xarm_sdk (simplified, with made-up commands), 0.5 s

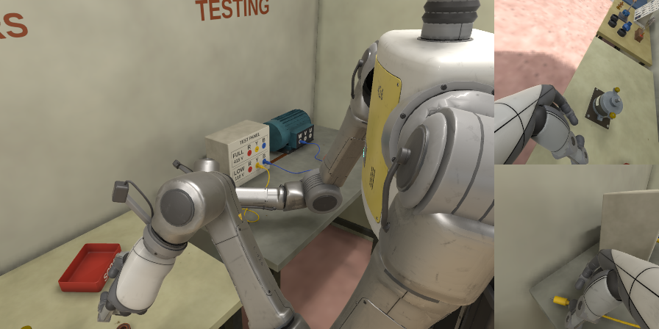R 658 -402 37, 60 -4 -80, -6 -100 0, 8, tips 17 33 122, 18 69 124, 7 47 80, -11 44 71. L 542 186 225, 72 -39 -57, 1 -82 58, 9, tips 17 -33 122, 18 -69 123, 7 -47 80, -11 -44 71. Base. Camera 216 548 649, 20 -87 -45, -98 -20 -4
right.set_servo_cartesian([657.5, -401.7, 36.5, 179.8, -37.2, -3.1])
right.set_gripper_position(67)
right.move_thumb(16.9, 33.4, 122.0)
right.move_index(18.4, 69.0, 123.9)
right.move_middle(6.8, 46.7, 80.0)
right.move_ring(-10.8, 43.9, 70.8)
left.set_servo_cartesian([542.0, 185.9, 225.3, 134.5, -36.0, 31.4])
left.set_gripper_position(76)
left.move_thumb(16.7, -32.7, 122.2)
left.move_index(18.3, -69.1, 123.4)
left.move_middle(7.1, -47.3, 79.8)
left.move_ring(-11.2, -43.8, 71.0)
base.move(0.0, 0.0, 0.0)

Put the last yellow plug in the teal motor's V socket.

right.set_servo_cartesian([685.4, -404.0, 8.1, 180.1, -36.9, -2.6])
right.set_gripper_position(66)
right.move_thumb(16.7, 33.6, 122.0)
right.move_index(18.3, 68.7, 123.9)
right.move_middle(6.7, 47.3, 79.3)
right.move_ring(-10.8, 43.8, 70.6)
left.set_servo_cartesian([542.5, 185.7, 225.0, 134.6, -35.9, 31.4])
left.set_gripper_position(78)
left.move_thumb(16.6, -32.9, 122.1)
left.move_index(17.7, -68.9, 123.2)
left.move_middle(7.1, -47.7, 79.4)
left.move_ring(-11.2, -43.7, 71.1)
